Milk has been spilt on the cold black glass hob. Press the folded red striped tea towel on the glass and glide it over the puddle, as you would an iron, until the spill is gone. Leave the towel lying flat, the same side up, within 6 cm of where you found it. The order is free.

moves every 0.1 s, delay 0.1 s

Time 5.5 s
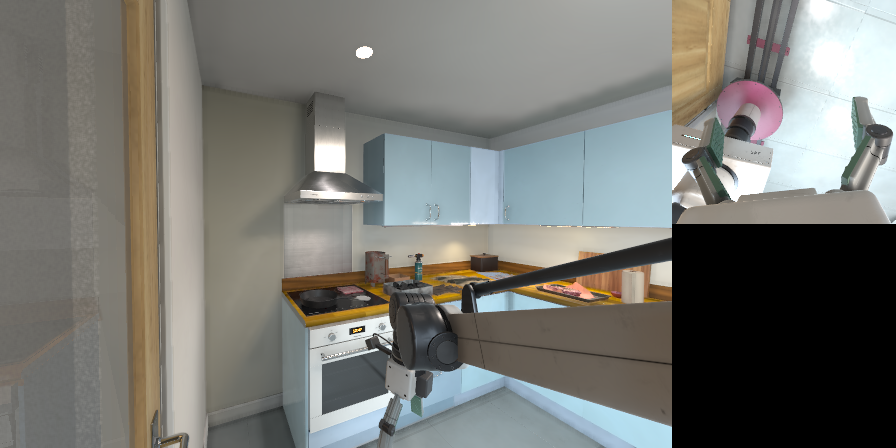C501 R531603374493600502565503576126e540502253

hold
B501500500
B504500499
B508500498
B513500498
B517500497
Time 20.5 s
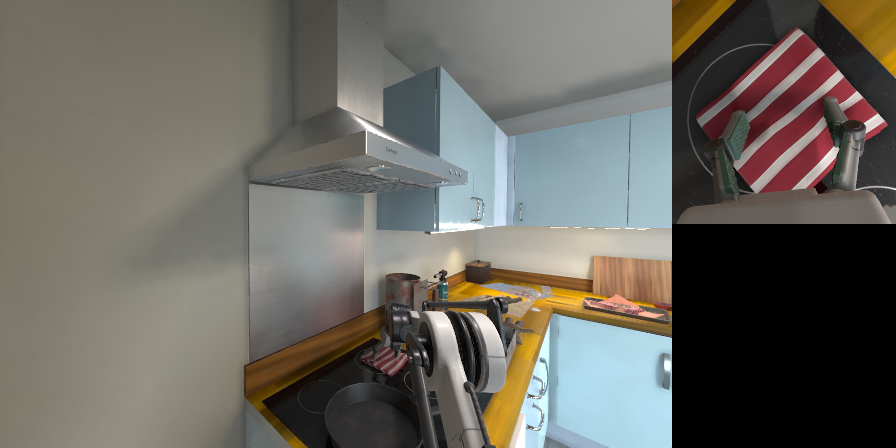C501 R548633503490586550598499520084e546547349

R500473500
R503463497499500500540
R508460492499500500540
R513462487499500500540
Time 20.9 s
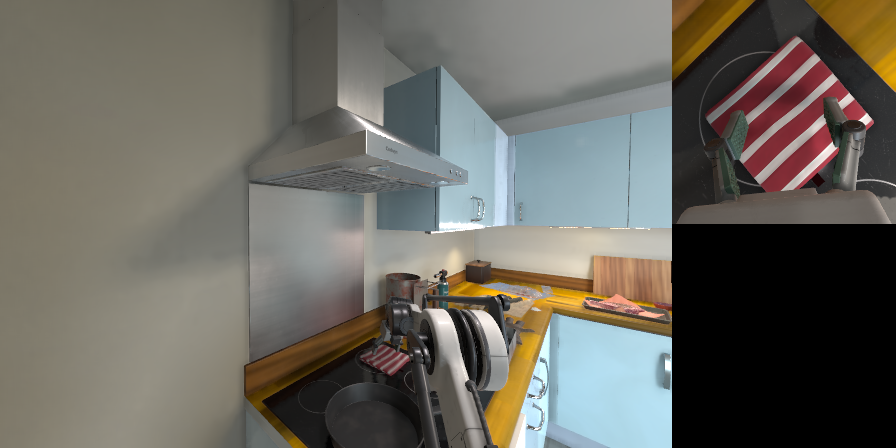C501 R548627502490586550598500520086e546545347

R521465480499500500500
R528467474
R535467467499500500500
R539466462
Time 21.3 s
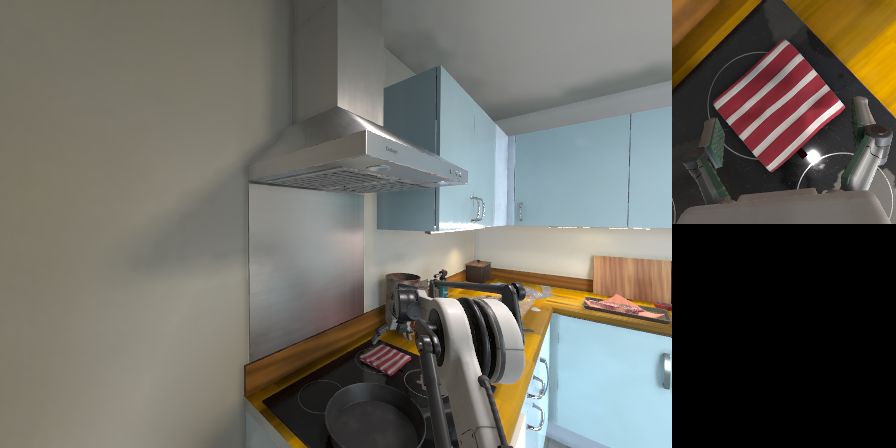C501 R554615497490587549598500520126e548538341

R541466461499500500500
R538467462
R532473469498500500500
R524479476
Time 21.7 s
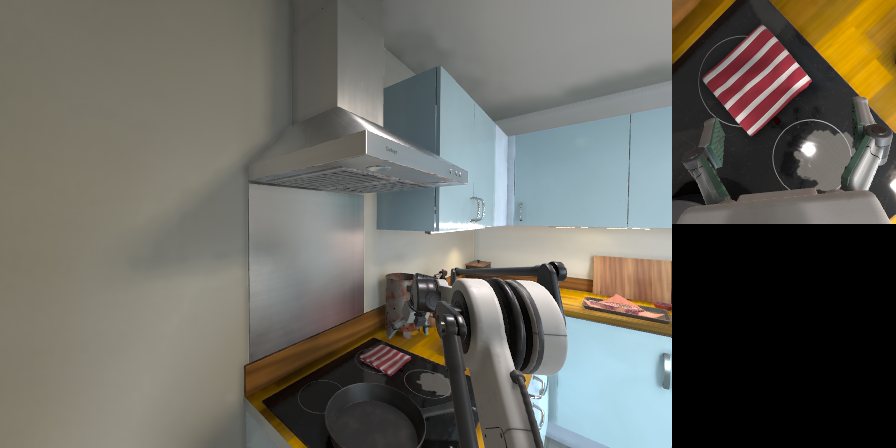C501 R566604485490587548598500521126e552529331

R515488486
hold
hold
hold
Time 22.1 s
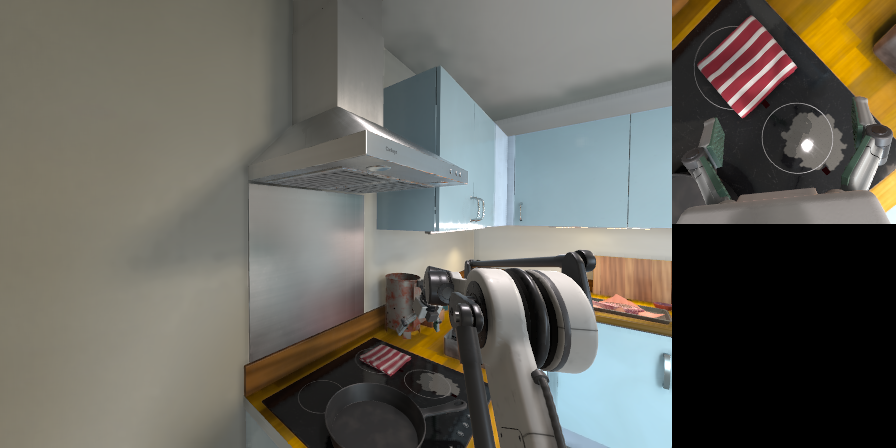C501 R572598479490588547598500520126e553525326

hold
hold
R500500500
hold
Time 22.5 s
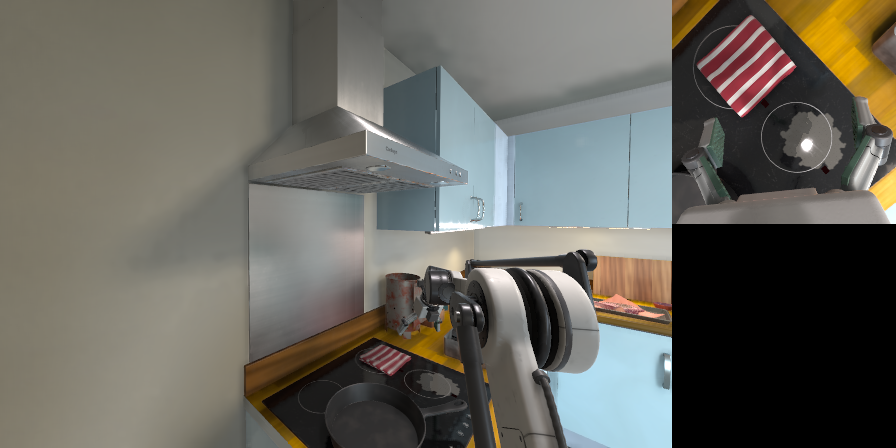C501 R573598479490588547598500520126e553525326

hold
hold
hold
hold
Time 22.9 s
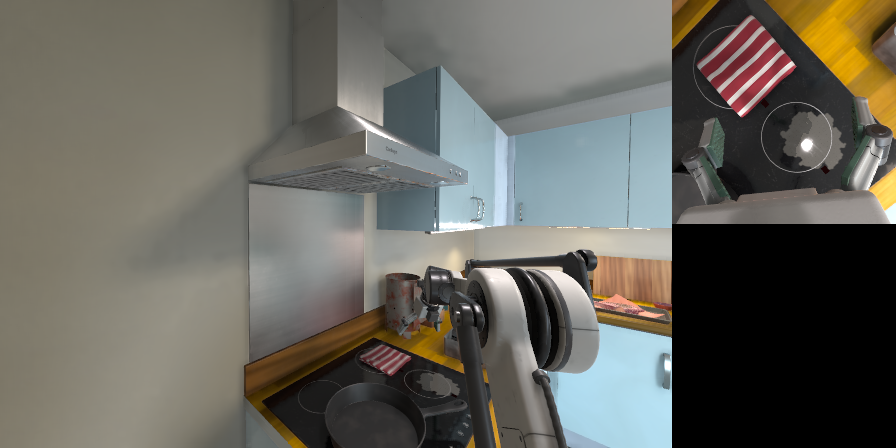C501 R573598479490588547598500520126e553525326

hold
hold
hold
hold
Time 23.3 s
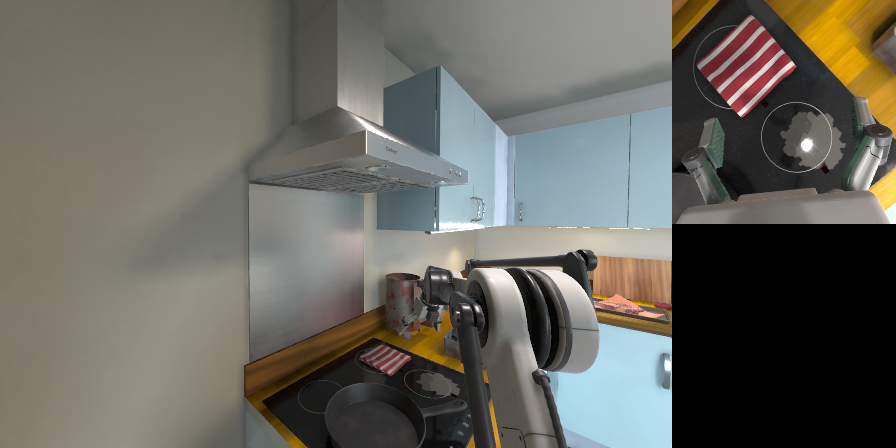C501 R573598479490588547598500520126e553525326

hold
hold
hold
hold
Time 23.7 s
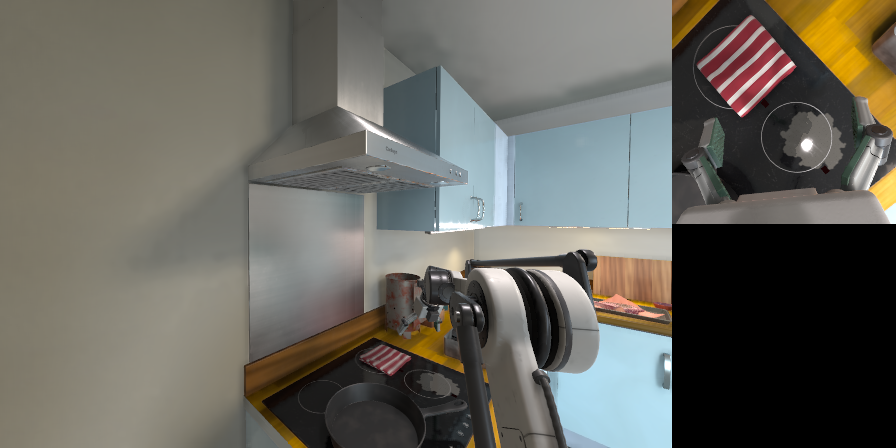C501 R573598479490588547598500520126e553525326

done
